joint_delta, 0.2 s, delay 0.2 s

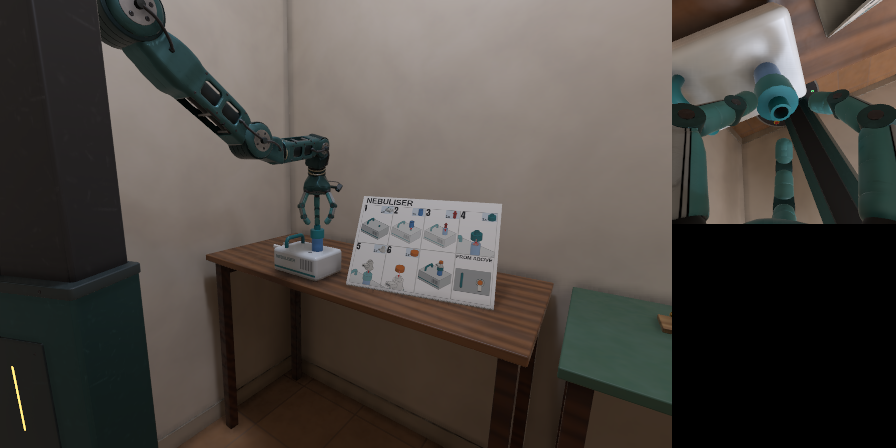R joints 24 46 50 15 -79 139, 573 -215 187, -28 -9 -96, -92 -28 29, 54, tips 0 -36 153, 30 17 152, -31 18 153. Torso joints 827. Base. Camera -474 -511 392, 96 21 -20, 22 -98 1

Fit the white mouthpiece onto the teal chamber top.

R506455625531446449506t500497500i503501500m497502500 B500500500
